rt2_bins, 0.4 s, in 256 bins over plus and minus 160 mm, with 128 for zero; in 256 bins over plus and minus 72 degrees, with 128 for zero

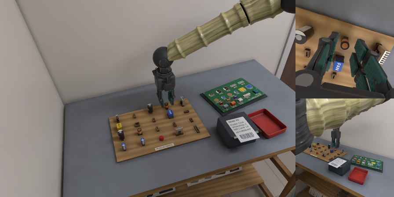R 795 -171 64, -1 -1 -100, -36 -93 1, 33. Base. Camera 170 311 766, 65 -40 -65, -59 -80 -9

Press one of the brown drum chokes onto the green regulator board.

0 128 128 122 128 128 128 179 128 128 128
